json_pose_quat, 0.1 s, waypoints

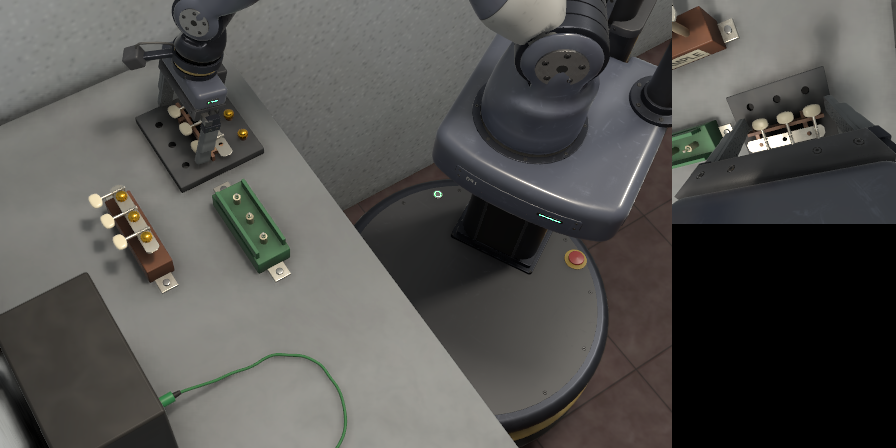R 288 -441 38, 21 -13 -97, -49 -87 0, 110. Camera 904 104 1116, -46 -22 -86, -48 88 4
{"arm": {"position": [0.288, -0.441, 0.038], "rotation": [0.034, 0.960, -0.252, 0.121], "gripper": 0.110}}

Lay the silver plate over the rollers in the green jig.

{"arm": {"position": [0.287, -0.441, 0.037], "rotation": [0.034, 0.959, -0.254, 0.123], "gripper": 0.092}}
